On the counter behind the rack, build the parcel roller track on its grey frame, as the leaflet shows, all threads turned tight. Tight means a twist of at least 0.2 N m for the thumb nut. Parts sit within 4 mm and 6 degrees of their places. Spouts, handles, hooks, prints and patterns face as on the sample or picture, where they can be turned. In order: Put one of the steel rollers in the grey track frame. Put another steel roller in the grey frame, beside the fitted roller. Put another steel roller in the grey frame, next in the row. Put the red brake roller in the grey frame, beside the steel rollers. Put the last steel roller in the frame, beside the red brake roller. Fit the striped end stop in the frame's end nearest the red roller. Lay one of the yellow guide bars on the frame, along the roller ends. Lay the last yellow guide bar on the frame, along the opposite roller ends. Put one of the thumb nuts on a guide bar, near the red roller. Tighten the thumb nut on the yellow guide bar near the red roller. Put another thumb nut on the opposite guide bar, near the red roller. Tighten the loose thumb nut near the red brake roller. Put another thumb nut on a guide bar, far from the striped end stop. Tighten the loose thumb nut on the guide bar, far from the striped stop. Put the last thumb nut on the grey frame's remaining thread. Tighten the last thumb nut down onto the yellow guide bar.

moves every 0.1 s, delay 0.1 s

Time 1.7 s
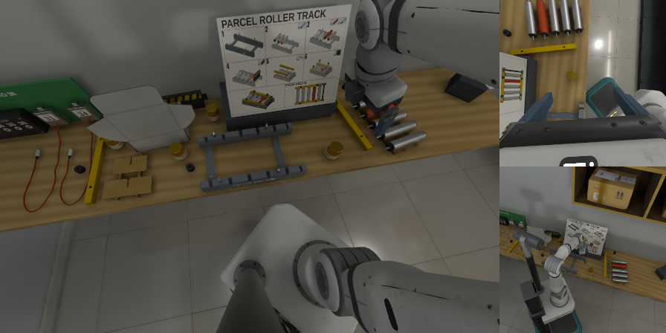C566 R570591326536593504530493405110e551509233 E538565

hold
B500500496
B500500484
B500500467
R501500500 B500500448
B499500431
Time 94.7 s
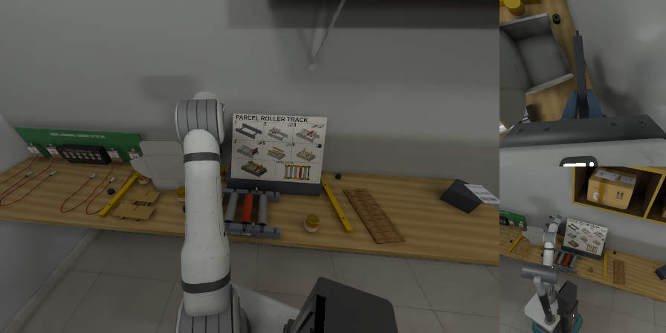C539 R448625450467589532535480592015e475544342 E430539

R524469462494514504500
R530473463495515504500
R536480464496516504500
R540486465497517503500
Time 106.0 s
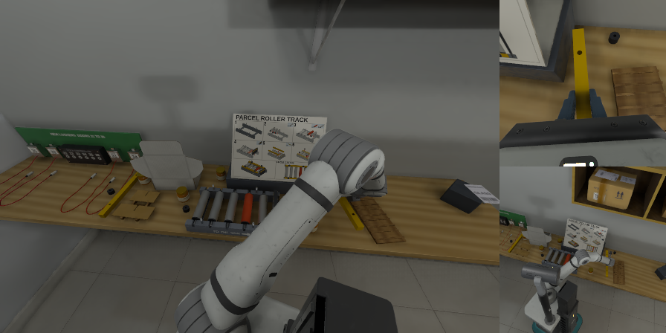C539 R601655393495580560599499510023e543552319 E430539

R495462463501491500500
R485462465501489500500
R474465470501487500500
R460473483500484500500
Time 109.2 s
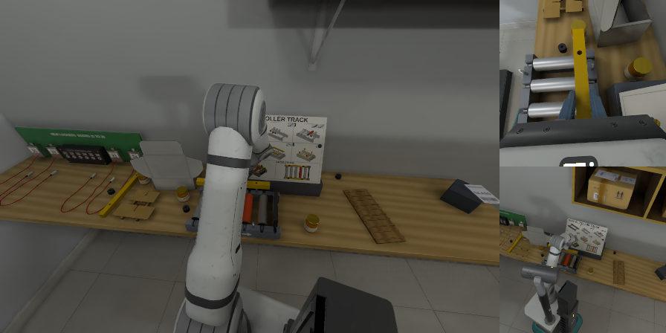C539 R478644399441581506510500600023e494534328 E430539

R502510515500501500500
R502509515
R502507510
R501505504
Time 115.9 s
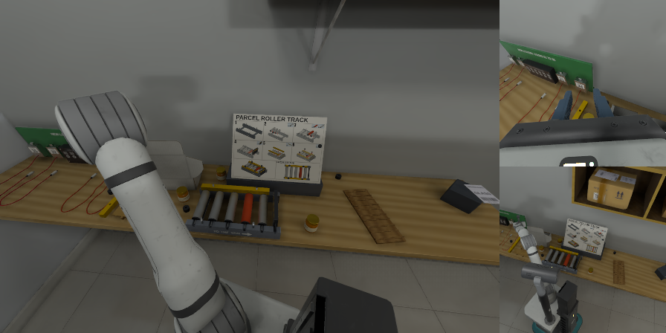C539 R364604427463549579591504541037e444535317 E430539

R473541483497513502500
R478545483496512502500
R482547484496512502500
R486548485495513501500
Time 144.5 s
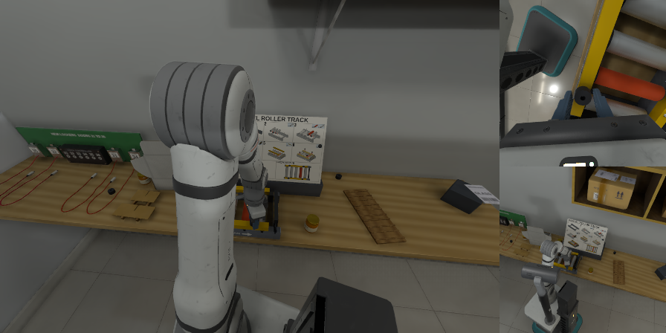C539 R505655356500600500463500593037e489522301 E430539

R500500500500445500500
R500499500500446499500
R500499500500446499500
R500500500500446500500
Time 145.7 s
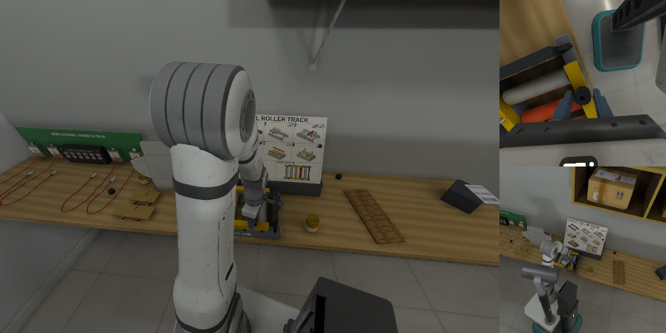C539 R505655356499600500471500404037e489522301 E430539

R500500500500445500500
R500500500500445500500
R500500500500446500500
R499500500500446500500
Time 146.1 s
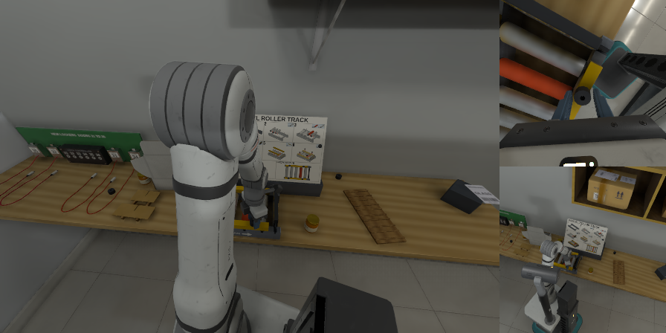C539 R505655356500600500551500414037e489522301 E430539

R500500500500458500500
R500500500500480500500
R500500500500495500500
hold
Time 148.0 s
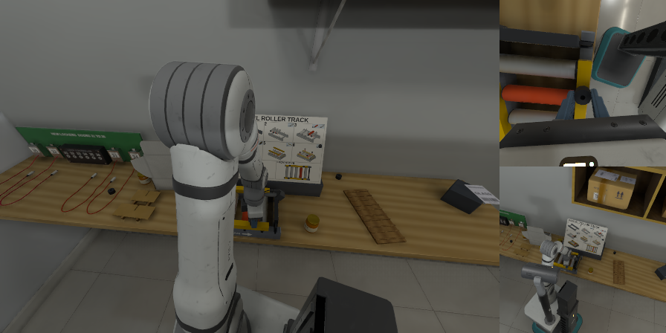C539 R505655356500600500497500400028e489522301 E430539

R501500500500555500500
R501500500500554500500
R501500500500554500500
R500500500500555500500
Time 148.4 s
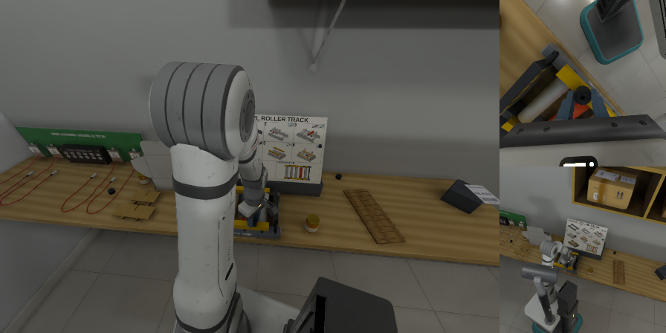C539 R505655356500600500425500434028e489522301 E430539

R500500500500555500500
R500500500500554501500
R500500500501554500500
R500500500501554500500
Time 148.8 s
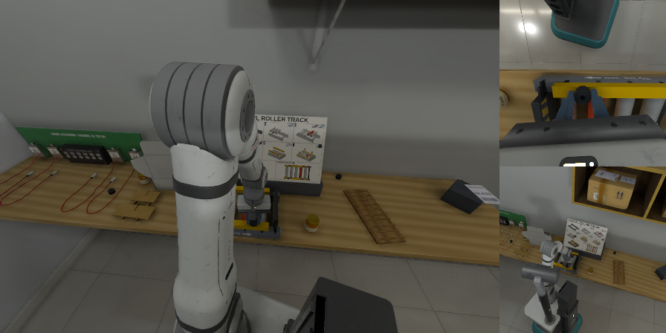C539 R505655356500600499401500511028e489522301 E430539

R500500500500555501500
R500500500500555501500
R500500500501554500500
R500501500501554500500
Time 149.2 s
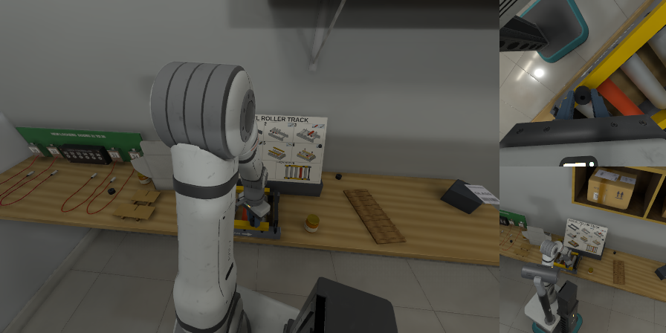C539 R505655356500600499440500580028e489522301 E430539

R500501500501554501500
R500501500501554500500
R500501500501555500500
R500501500501555500500
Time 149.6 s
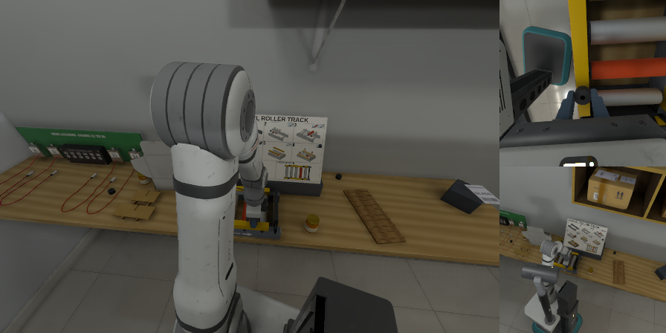C539 R505655356500600499518501598028e489522302 E430539

R500501500501554500500
R500501500501554500500
R500501500501555500500
R500501500501555500500
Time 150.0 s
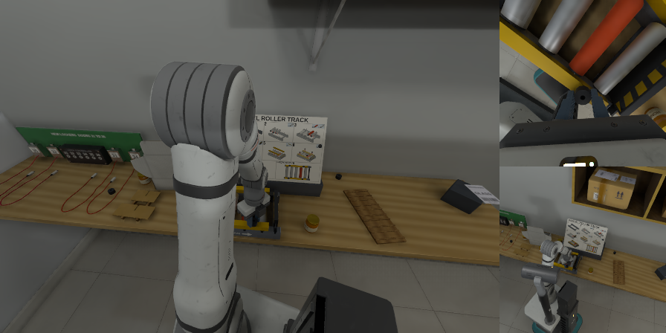C539 R505655356500600499584501554028e489522302 E430539

R500501500501542500500
R500501500500520500500
hold
hold
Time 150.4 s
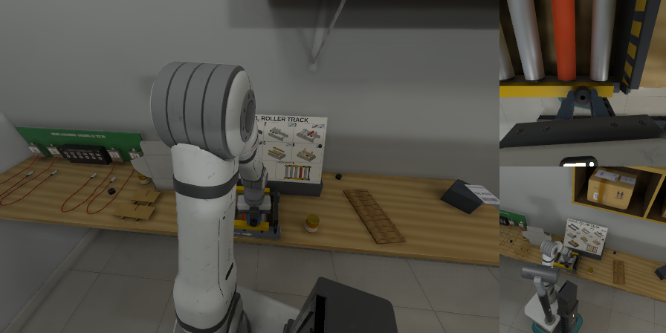C539 R505655356500600499600500498028e489522302 E430539

R500500500500500500510
R500500500500500500509
hold
hold
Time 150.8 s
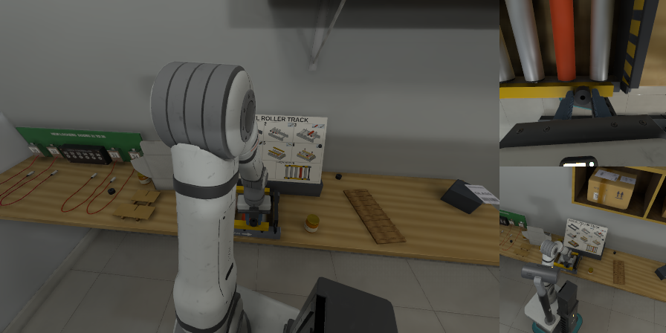C539 R505655356499600499600500497037e489522301 E430539

R500500500501496500500
R500500500501477500500
R500500500500456499500
R500500501500447499500
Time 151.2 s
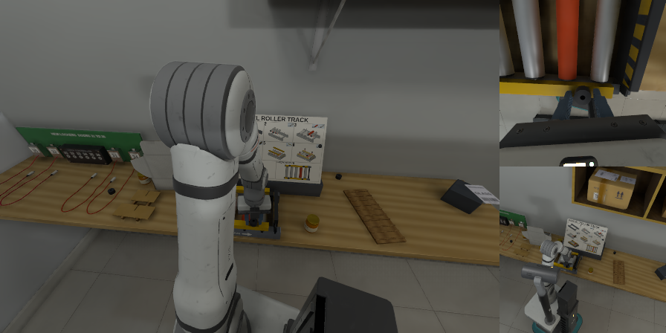C539 R505655356499600500599501512037e489522301 E430539

R500500501500446500500
R500500500500446500500
R500500500500446500500
R500500500500445500500
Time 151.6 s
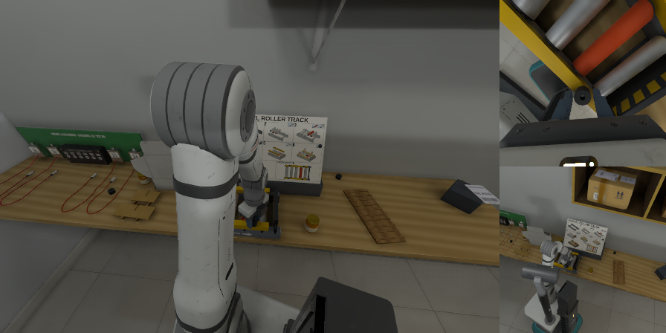C539 R505655356500600500560500580037e489522301 E430539

R500500500500445500500
R500500500500446499500
R500500500500446499500
R500500500500446500500
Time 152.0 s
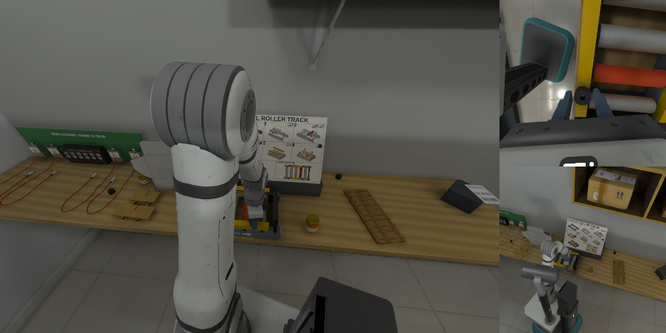C539 R505655356500600500482500598037e489522301 E430539

R500499500499446500500
R500499500500446500500
R500500500500445500500
R500500500500445499500
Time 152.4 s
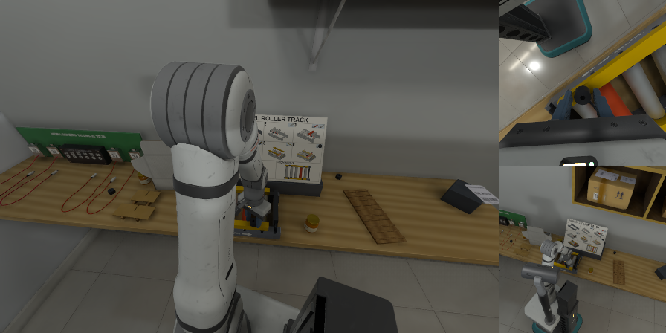C539 R505655356499600500416500554037e489522301 E430539

R500500500500446499500
R500500500500446500500
R500500500500446500500
R500500500500446500500
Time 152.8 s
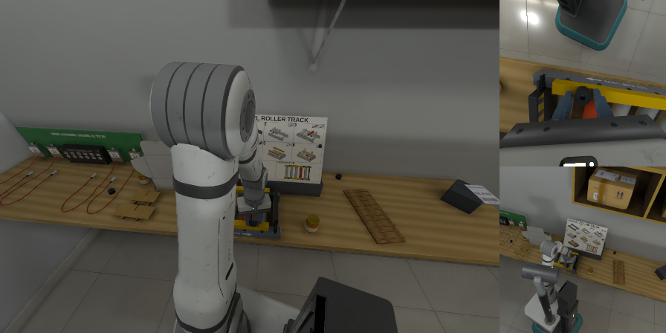C539 R505655356500600500403500475037e489522302 E430539

R500500500500445500500
R500500500500445499500
R500500500500446499500
R500500500500446500500
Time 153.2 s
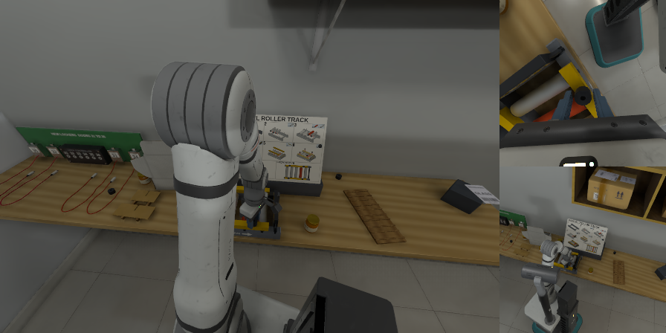C539 R505655356500600500453500412037e489522302 E430539

R500500500500446500500
R500500500500446500500
R500499500500446500500
R500499500500446500500
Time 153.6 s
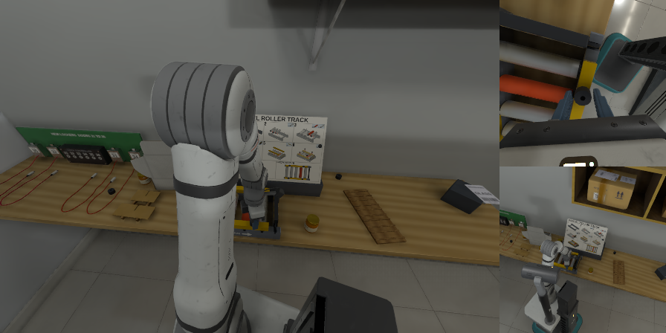C539 R505655356500600500532500405037e489522302 E430539

R500500500500449500500
R500500500500468500500
R500500500500489500500
hold
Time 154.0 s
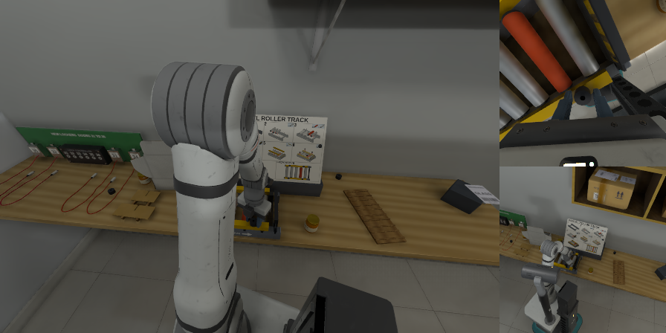C539 R505655356500600500585500447037e489522302 E430539

hold
R500500500500500500487
hold
hold
hold
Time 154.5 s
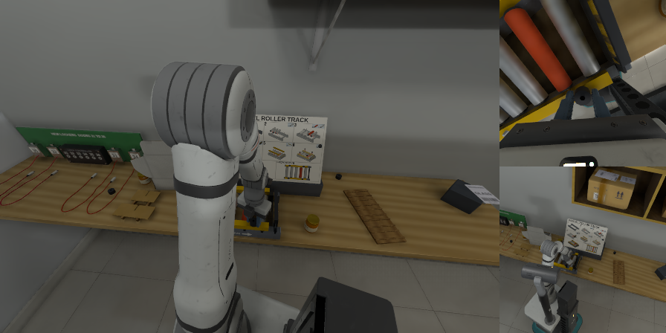C539 R505655356500600500585500448029e489522302 E430539

hold
hold
R500500500500512500495
R500500500500534500500
R500500500500549500500
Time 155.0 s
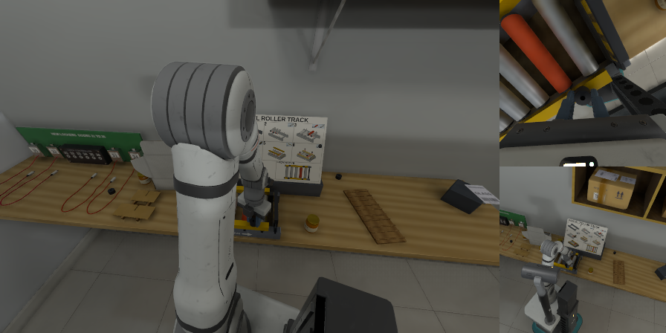C539 R505655356500600500577500436028e489522302 E430539

R500500500500554500500
R500500500500555500500
R500500500500555500500
R500500500500554500500
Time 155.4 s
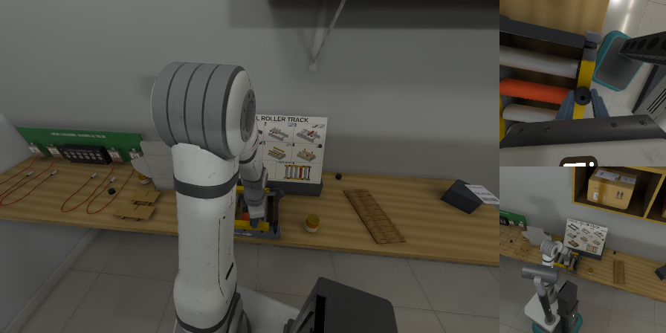C539 R505655356500600500507500400028e489522302 E430539

R500500500500554500500
R500500500500554500500
R500500500500554500500
R500500500500555500500
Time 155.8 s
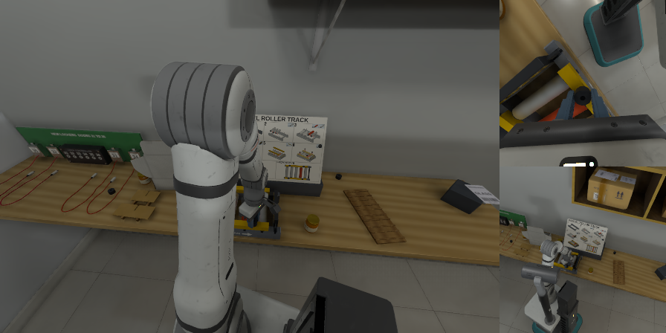C539 R505655356500600500432500427028e489522302 E430539

R500500500500555500500
R500500500500554500500
R500500500500554500500
R500500500500554500500
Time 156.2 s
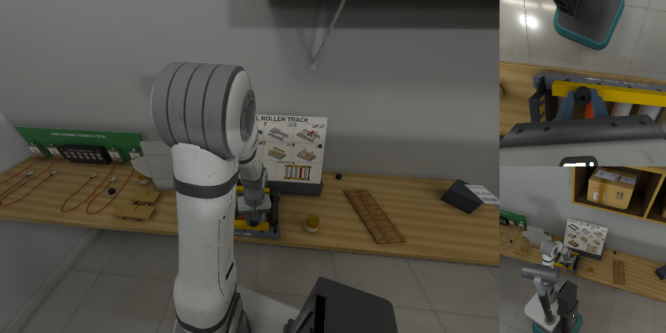C539 R505655356500600500400500500028e489522302 E430539

R500500500500555500500
R500500500500555500500
R500500500501554500500
R500500500501554500500
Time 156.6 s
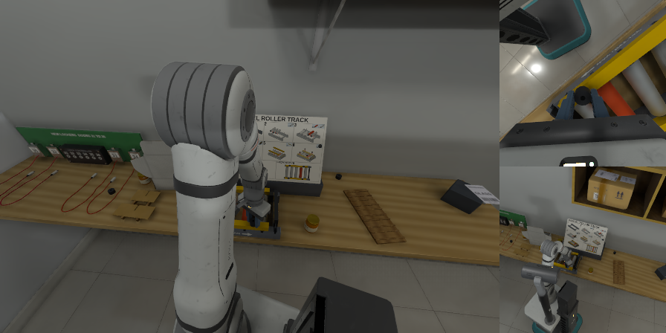C539 R505655356500600499432500574028e489522302 E430539

R500500500500554500500
R500500500501555500500
R500500500501555500500
R500500500501554500500
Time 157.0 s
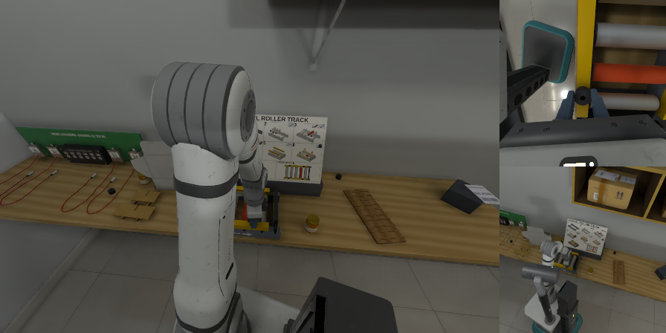C539 R505655356500600499508501600028e489522302 E430539

R500500500501554500500
R500500500501555500500
R500500500501555500500
R500500500501554500500
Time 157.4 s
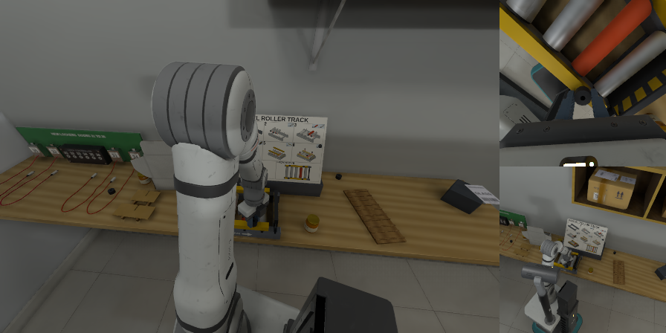C539 R505655356500600499579501562028e489522302 E430539

R500500500501554500500
R500500500501542500500
R500500500501520500500
hold
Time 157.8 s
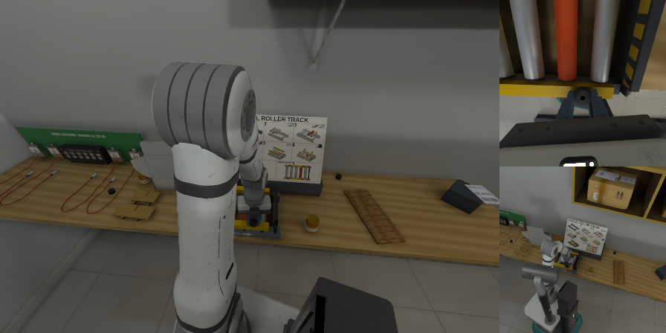C539 R505655356500600500600500499028e489522302 E430539

hold
R500500500500500500510
R500500500500500500509
hold
hold
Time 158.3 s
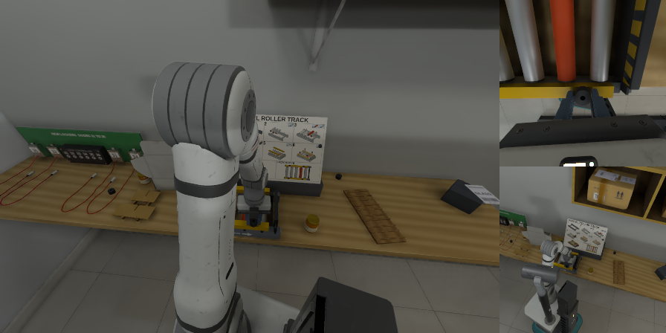C539 R505655356500600499600500498036e489522302 E430539

R500500500500496500500
R500500500500477500500
R500500500500457500500
R500500500500448500500
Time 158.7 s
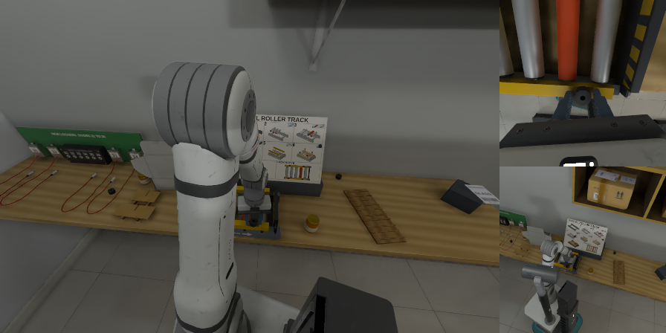C539 R505655356500600499599501512037e489522302 E430539

R500500500501446500500
R500500500501446500500
R500499500500446499500
R500499500500445499500
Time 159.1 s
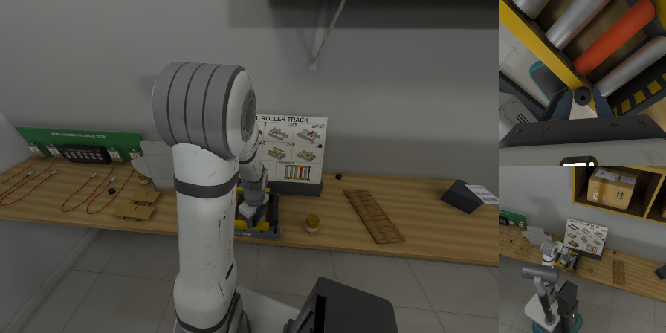C539 R505655356499600500560500580037e489522302 E430539

R500500500500445500500
R500500500500446500500
R500500500500446500500
R500500500500446500500
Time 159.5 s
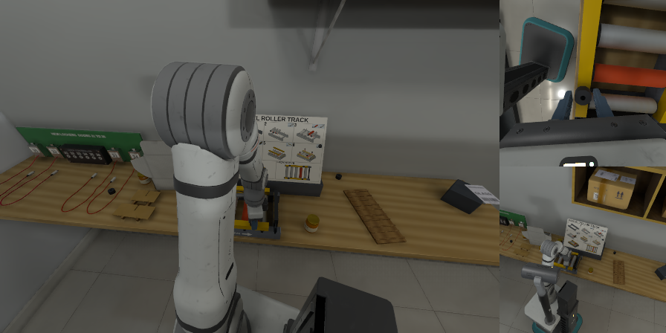C539 R505655356500600500492500600037e489522302 E430539

R500500500499446499500
R500500500500445499500
R500500500500445500500
R500500500500446500500
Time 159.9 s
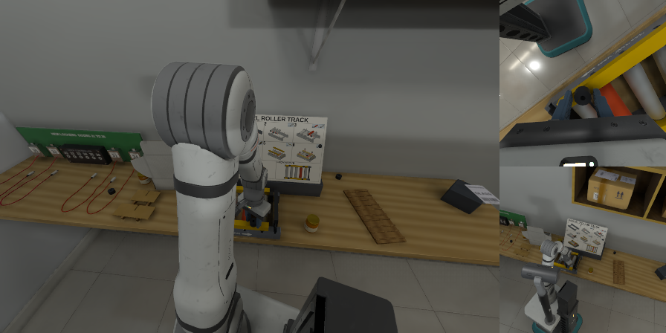C539 R505655356500600500422500562037e489522302 E430539

R500500500500446500500
R500500500500446500500
R500499500500446499500
R500499500500446499500
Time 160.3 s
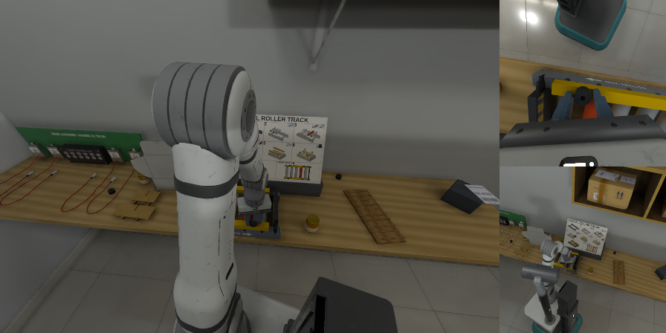C539 R505655356499600500403499475037e489522302 E430539

R500500500500445500500
R500500500500445500500
R500500500500446500500
R500500500500446499500
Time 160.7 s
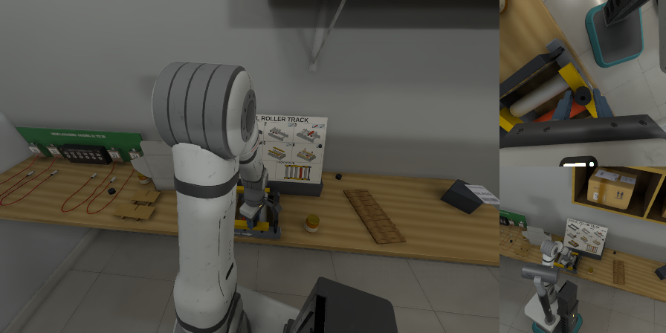C539 R505655356499600500453500412037e489522302 E430539

R500500500500446499500
R500500500500446500500
R500500500500446500500
R500500500500446500500
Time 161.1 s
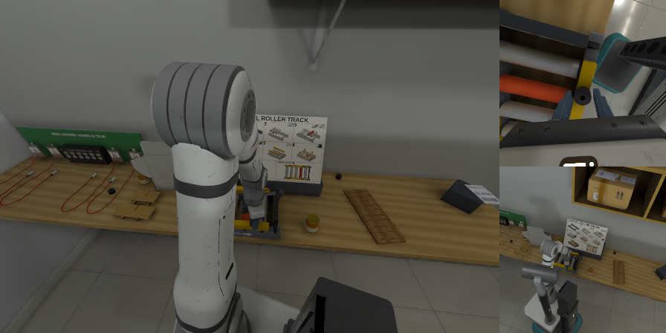C539 R505655356500600500532500405037e489522302 E430539

R500500500500449500500
R500500500500468500500
R500499500500489500500
hold
